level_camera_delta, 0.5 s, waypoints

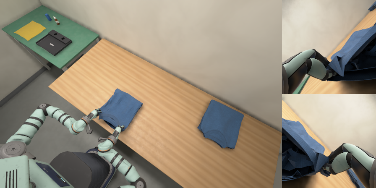R -134 959 177, 29 86 43, 48 -51 71, 0, tips 12 29 104, 18 39 104, 3 41 106. L -312 959 294, 29 86 43, -48 52 -71, 1, tips 13 -29 104, 18 -43 106, 3 -43 107. Base. Camera 1048, 1 90 43, 100 -1 0

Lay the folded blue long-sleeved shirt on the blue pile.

R506469510503500498500t506537479i496476484m501484490 L507469511502500498499t505463479i497527484m502516490 B500500500
